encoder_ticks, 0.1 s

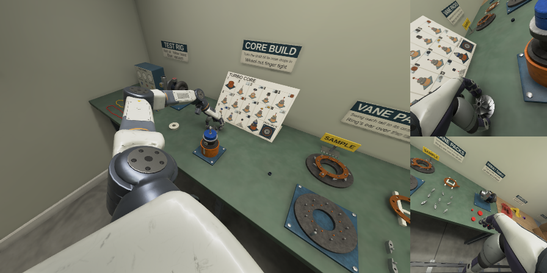R joints -43 72 88 114 90 -98 7, 342 -523 1175, 0 0 -100, 100 0 0, 96, tips 15 -12 123, 21 106 124, 4 106 125, -13 107 122, -28 104 102. L joints 64 81 -83 66 131 -53 -70, 498 587 882, 0 0 -100, -80 59 0, 58, tips 15 -10 125, 24 -83 125, 6 -83 125, -10 -40 67, -21 -39 60. Torso joints 705. Base. Head 57 43. Camera 95 69 1422, 40 61 -69, 84 -54 0
1562,2870,3048,3350,3076,929,2124,96,15,-12,123,21,106,124,4,106,125,-13,107,122,-28,104,102,2780,2973,1102,2803,3534,1448,1250,58,15,-10,125,24,-83,125,6,-83,125,-10,-40,67,-21,-39,60,705,0,0,2048,2696,2541

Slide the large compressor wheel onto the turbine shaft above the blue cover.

1562,2870,3048,3350,3076,929,2124,96,15,-12,123,21,106,124,4,106,125,-13,107,122,-28,104,102,2781,2974,1102,2804,3533,1449,1250,49,15,-15,125,24,-78,125,6,-78,126,-10,-40,67,-21,-39,59,705,0,0,2048,2695,2541
